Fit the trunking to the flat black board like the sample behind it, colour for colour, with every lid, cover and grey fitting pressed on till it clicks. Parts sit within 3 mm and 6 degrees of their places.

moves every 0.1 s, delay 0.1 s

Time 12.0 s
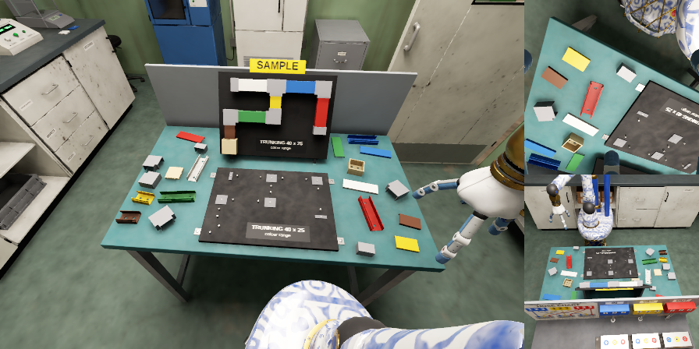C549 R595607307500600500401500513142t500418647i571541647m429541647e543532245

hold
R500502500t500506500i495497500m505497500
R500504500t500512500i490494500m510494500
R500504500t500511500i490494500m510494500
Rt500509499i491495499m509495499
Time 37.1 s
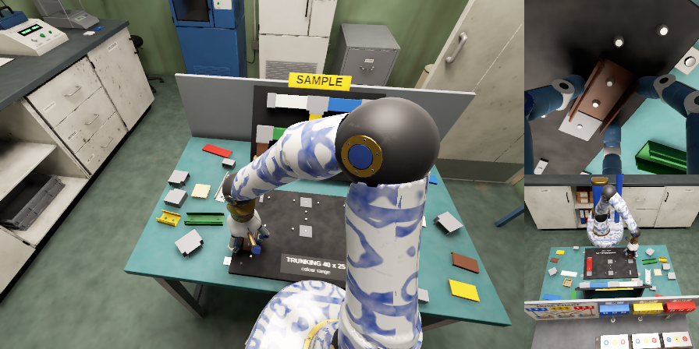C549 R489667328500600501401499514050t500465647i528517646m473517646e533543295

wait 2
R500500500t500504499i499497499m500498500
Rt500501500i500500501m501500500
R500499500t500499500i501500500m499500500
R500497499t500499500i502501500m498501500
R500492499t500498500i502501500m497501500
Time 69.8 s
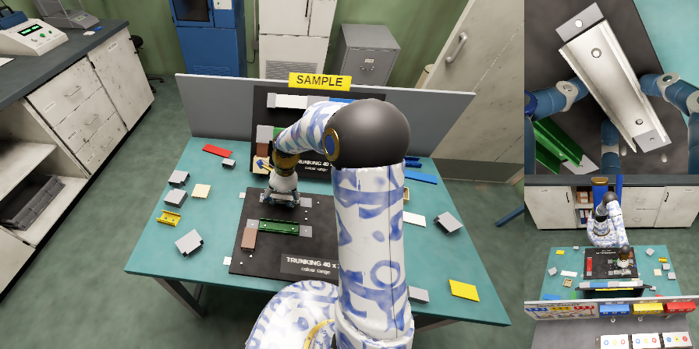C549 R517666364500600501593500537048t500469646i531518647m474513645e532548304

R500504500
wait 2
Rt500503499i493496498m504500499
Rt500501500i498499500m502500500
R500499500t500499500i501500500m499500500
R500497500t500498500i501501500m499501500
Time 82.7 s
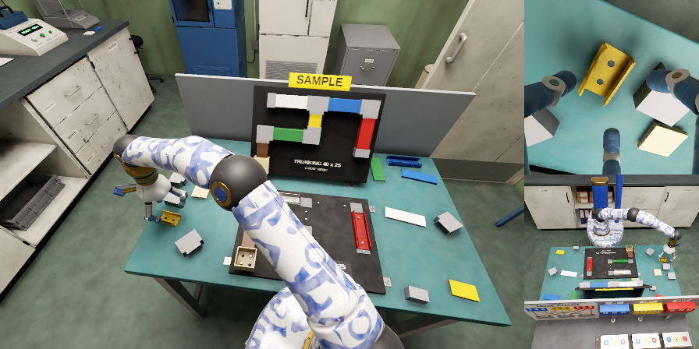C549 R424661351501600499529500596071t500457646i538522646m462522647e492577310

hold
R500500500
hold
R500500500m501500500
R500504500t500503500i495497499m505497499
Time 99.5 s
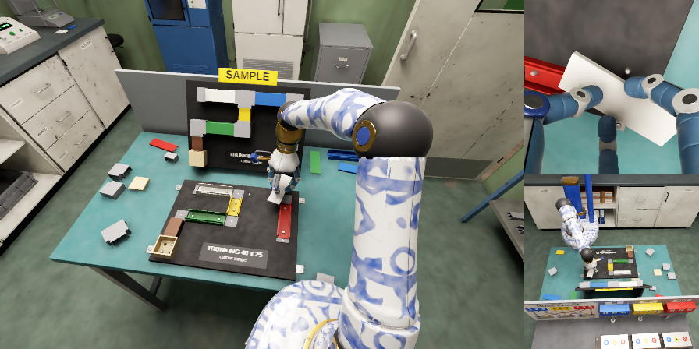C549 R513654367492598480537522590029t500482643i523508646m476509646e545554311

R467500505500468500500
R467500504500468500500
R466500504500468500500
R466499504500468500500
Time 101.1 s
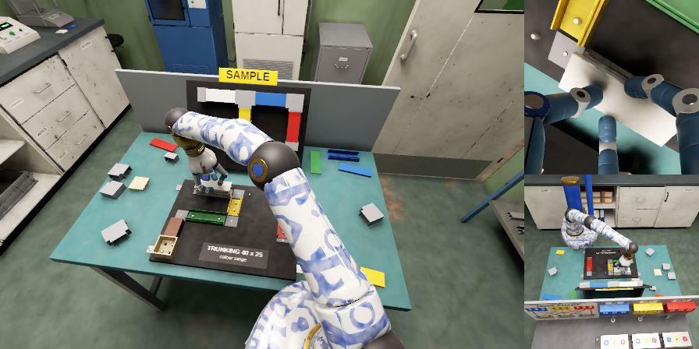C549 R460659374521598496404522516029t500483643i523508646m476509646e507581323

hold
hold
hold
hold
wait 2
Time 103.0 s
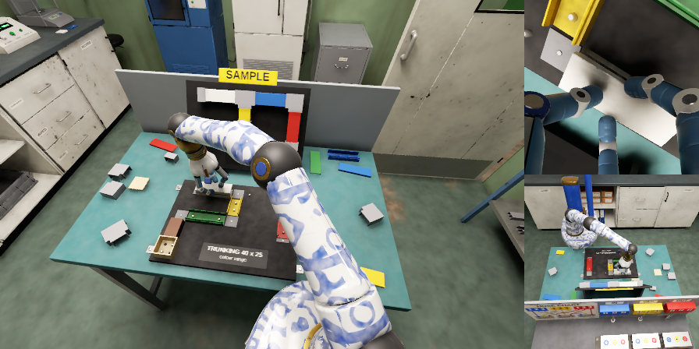C549 R461662375520598497403520515029t500482643i523508646m476509646e508582324

R500501500
R500503500
R500504500
R500505500
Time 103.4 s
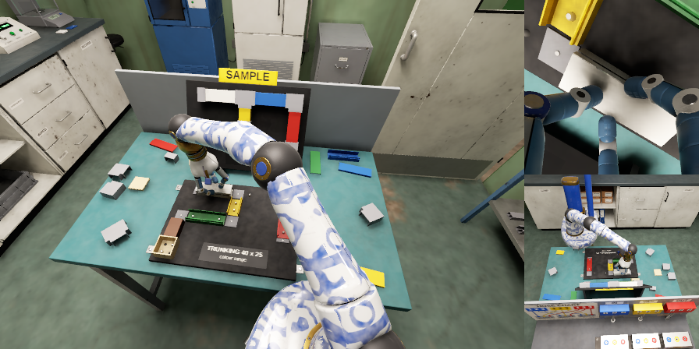C549 R460663375519598497403520515029t500483643i523508646m476509646e508582324

R500508500
R501512500
R501514500m512500497
R502516500
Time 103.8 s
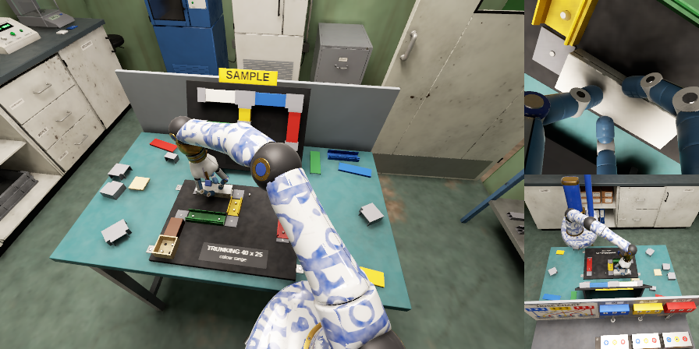C549 R460664375519598498403519515028t500482643i523505644m475506644e508583325

Rt500497502i493504500m508503500
hold
R502508501499500500500
R502502501
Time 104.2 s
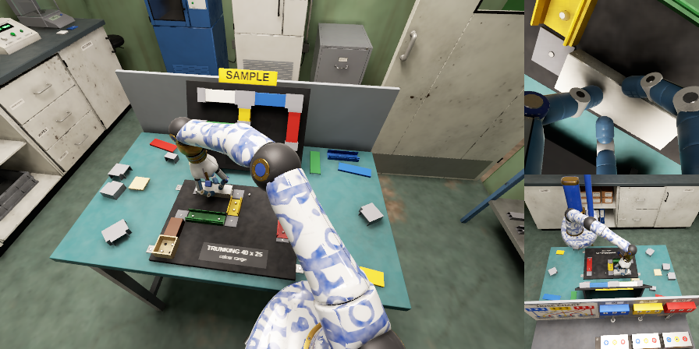C549 R460664375519598498403519515028t500483643i523506644m475506644e507584325

R501498500
R501497500t500498500
R500498500
Rt500500499i492500498m508500498
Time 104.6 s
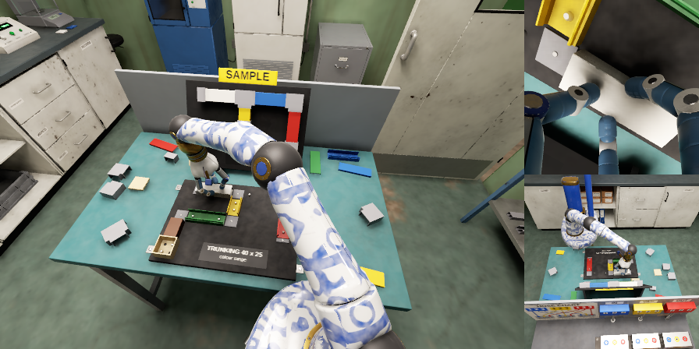C549 R460663375519598497403519515031t500479645i523509646m476509646e508582324

Rt500502499i491499497m509499497
Ri489498496m510498496
Rt500503499i488498496m511498496
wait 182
Ri489497496m511497496
R500501500t500498501i491499497m509498497
R500502500t500492502i497502499m503502499
R501502500t500487503i504506501m497506501
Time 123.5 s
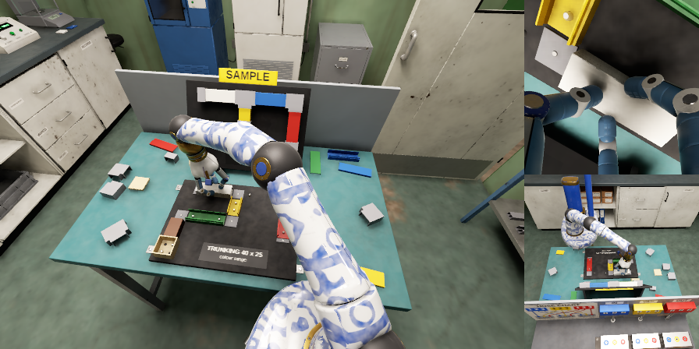C549 R460663375519598497403519515029t500482644i523508646m476508646e508583324

Rt500487502i506507501m495507501
R500500500i507508501m494508501
R500498500i505508501m495507501
R500493500i502504500m498503500
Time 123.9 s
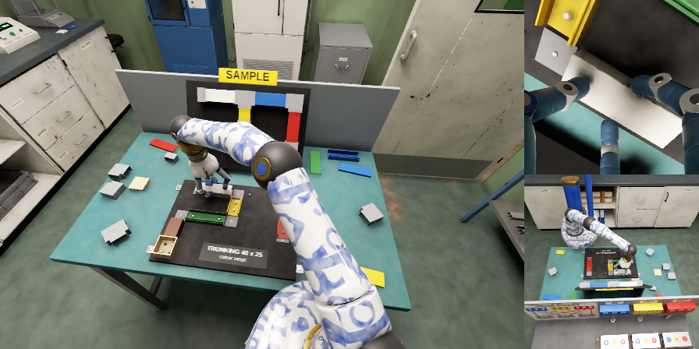C549 R461664375519598497403519515047t500468646i528514646m472514646e508583324

R501488500i500501500m501500500
R508483500500504500500i499499500m501499500
R518482500499508501500
R534488501499515503500
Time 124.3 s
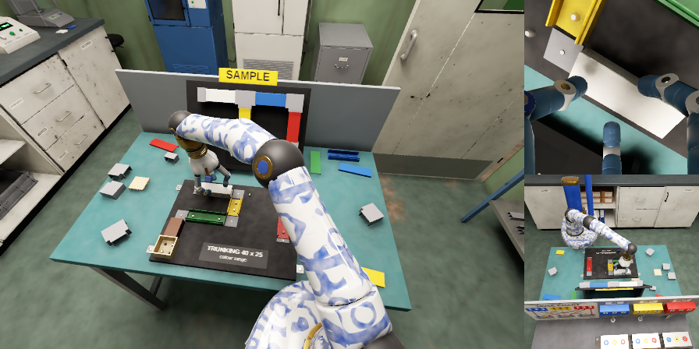C549 R462659375519598497403519518051t500467646i529517646m471517647e510580324

R549495502498521504500
R558498502498525505500e550476499
R562499503499527506500e552477496
R563499503499527506500e549479492
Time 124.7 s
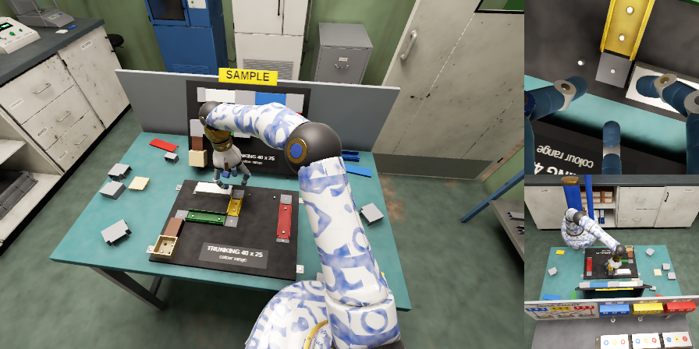C549 R481656375511599491412514544051t500467646i529517647m471517647e526570323

R563499504499528506500
R562500505500527506500
R562500507501527505500
R562500509502527505500
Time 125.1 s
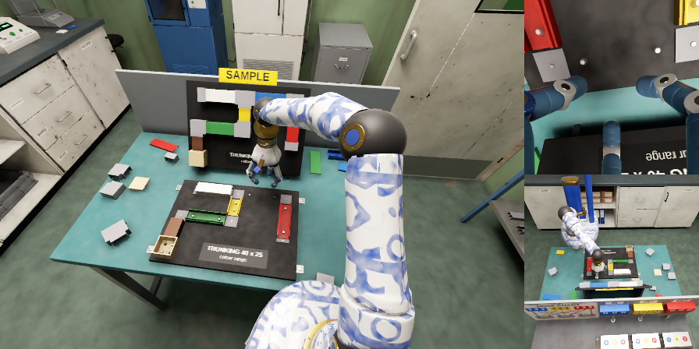C549 R508656377498599489436507577051t500467646i529517647m471517647e546561319

R561500510502527505500
R561500513502527505500
R558499517503526504500
R551500527503521503500
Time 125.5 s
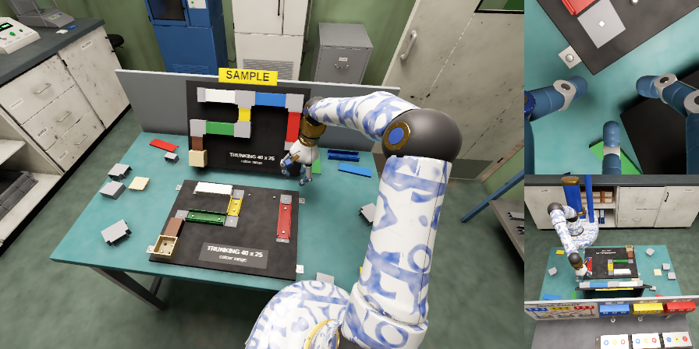C549 R534655382486599495473501596051t500467646i529517647m471517647e560558314

R542500536503515502500
R530503541502508501500
R519506539
R509514527500500499500
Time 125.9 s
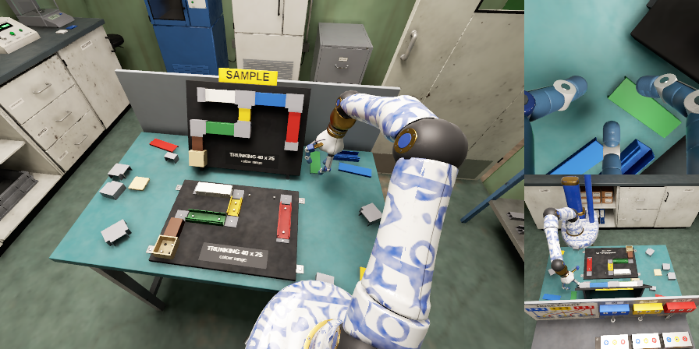C549 R553656397482598502497497600051t500467646i529517647m471517647e567567319

R502520515
R491516507
R483509504
R486504502
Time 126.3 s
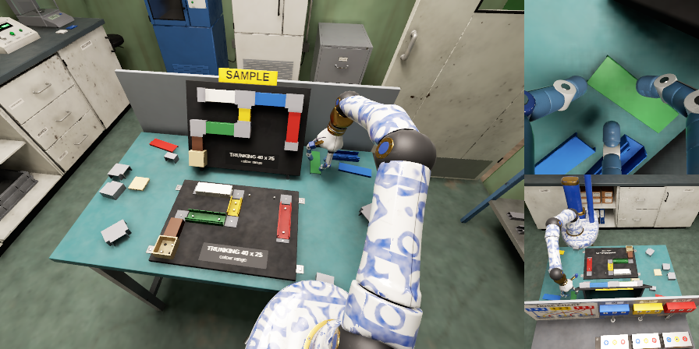C549 R554662405482598501497498600051t500467646i529517647m471517647e565577326

hold
hold
hold
R499506500t500502500i498499500m503498500e504503500
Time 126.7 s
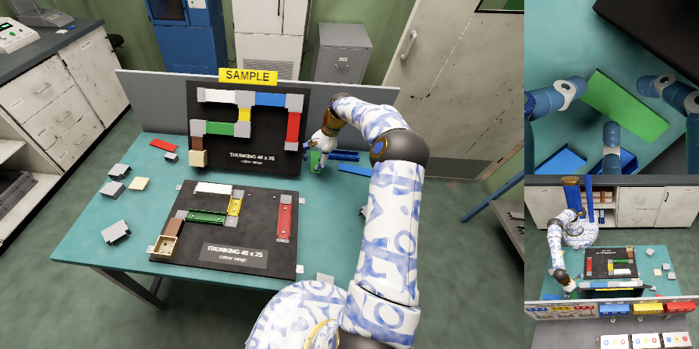C549 R551664405483599502497498600051t500467646i529517647m471517647e564577327

R498511500i497498499m503498499
R498511500t500505499i493496498m508496498
R498508500t500500501i500499500m501500500
R499506500t500503499i497498499m504498499
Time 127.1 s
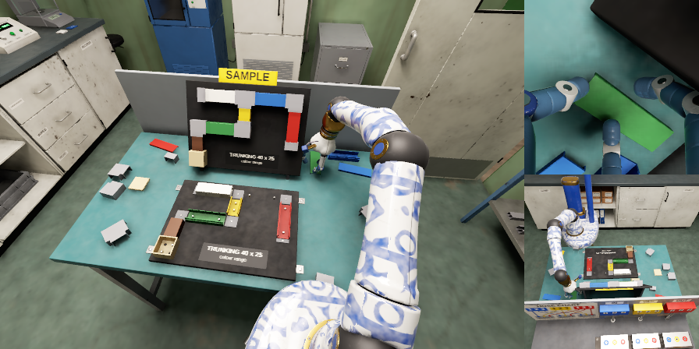C549 R550667405483598502497498600044t500469646i526515646m475515646e565579327

R500505500t500500501i502501501m498501501
Ri501501501
Rm496502501
Rm496502502
